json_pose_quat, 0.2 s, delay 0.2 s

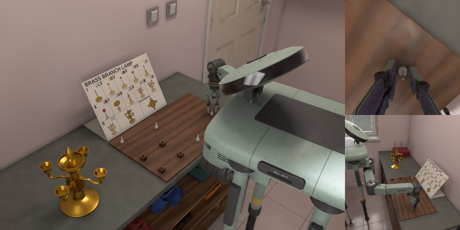R 530 -497 865, 0 0 -100, -88 -48 0, 22. Base. Camera -133 840 1903, 45 -67 -59, -82 -57 2
{"arm": {"position": [0.530, -0.497, 0.865], "rotation": [0.001, -0.860, 0.509, -0.001], "gripper": 0.022}, "base": [0.000, 0.000, 0.000]}

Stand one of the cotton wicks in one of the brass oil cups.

{"arm": {"position": [0.530, -0.497, 0.864], "gripper": 0.000}}
